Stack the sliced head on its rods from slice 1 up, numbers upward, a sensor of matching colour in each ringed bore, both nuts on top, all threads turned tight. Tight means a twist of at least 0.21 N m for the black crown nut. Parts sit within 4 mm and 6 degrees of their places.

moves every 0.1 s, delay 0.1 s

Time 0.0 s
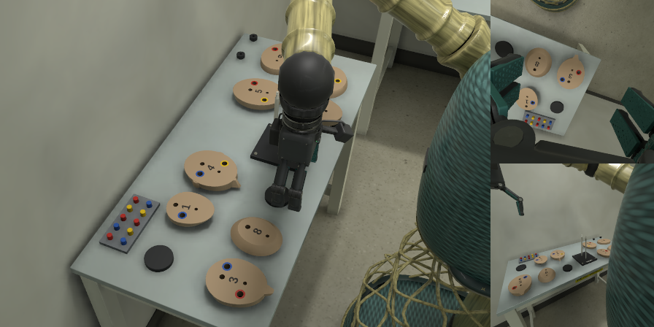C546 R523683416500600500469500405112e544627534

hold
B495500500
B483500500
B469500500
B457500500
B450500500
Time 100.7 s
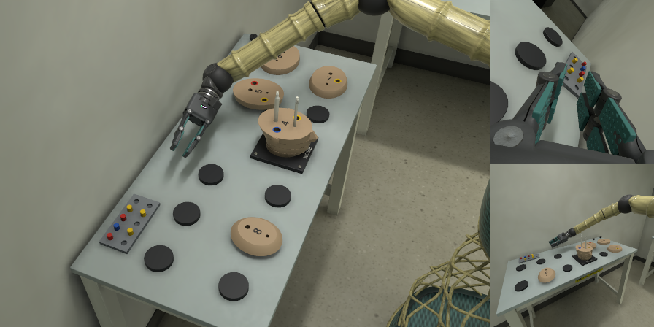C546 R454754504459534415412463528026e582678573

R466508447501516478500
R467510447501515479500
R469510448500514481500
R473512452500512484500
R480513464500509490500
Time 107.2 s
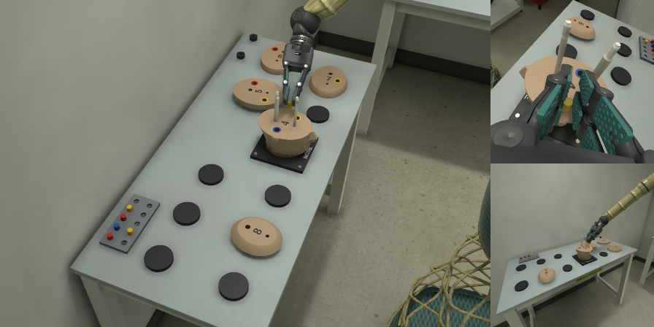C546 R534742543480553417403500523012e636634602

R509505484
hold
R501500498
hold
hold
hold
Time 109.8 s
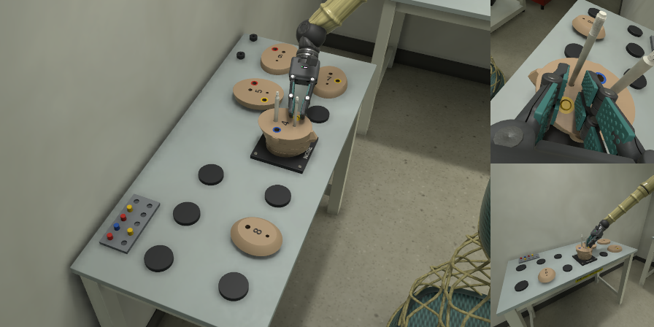C546 R536748539481553417403500523020e634636603

R502488509
R501480514
R496473517500501500500
R486466517500502500500
R474458515500504500500e503485492
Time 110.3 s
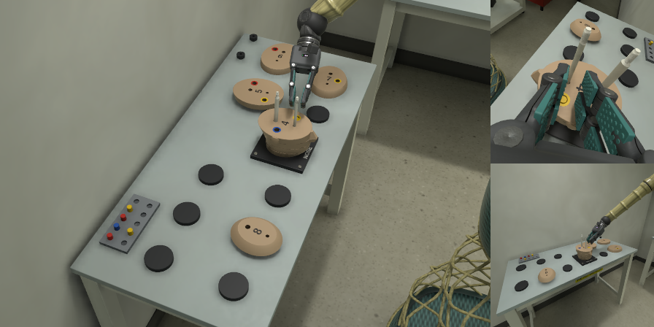C546 R535738546480553418403500524020e639630601

R463457507500506500500
R454463497500506500500
R448473486500507500500
R445484476500508500500
R445494469500508501500
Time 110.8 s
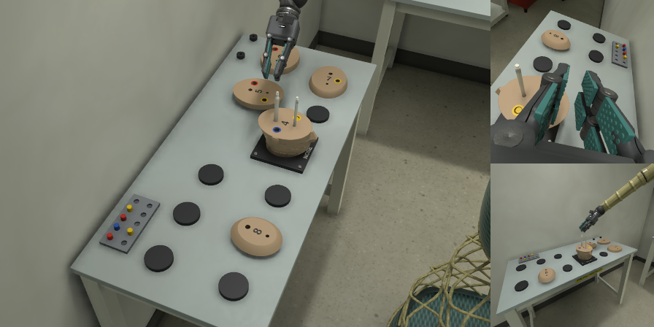C546 R511719545471553420406501535020e628625591

R447501465500508501500
R450507463500509500500
R451511462500509501500
R453514460500509501500
R454517460500509501500
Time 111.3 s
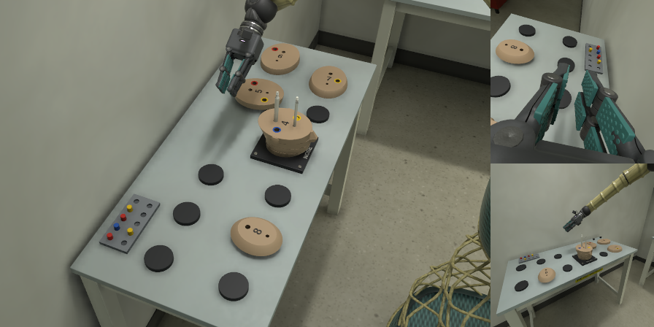C546 R483721526460553425412501548020e607629577

R455519460500509501500
R457521459500509501500
R458522459500510501500
R459523458500510501500
R460524458500509501500
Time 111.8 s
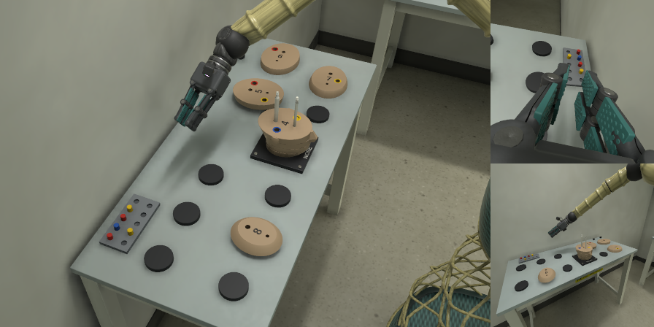C546 R459731504448553433421501561020e587640561

R460526458500509500500
R461527458500509500500
R462528458500508501500
R463529458500508501500
R463530459500508501500
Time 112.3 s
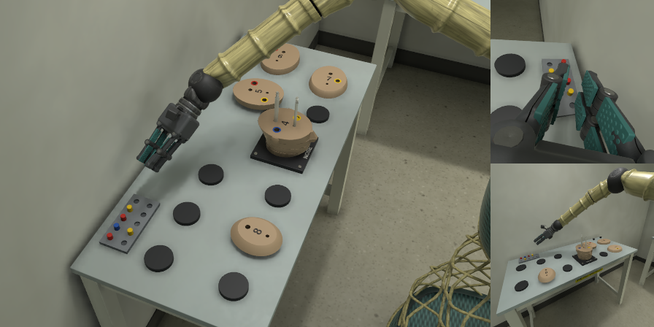C546 R439744483440553440430501571020e573652545

R465530459500508501500
R467531461501507501500
R474529468501505501500
R483523478500504501500
R491515489
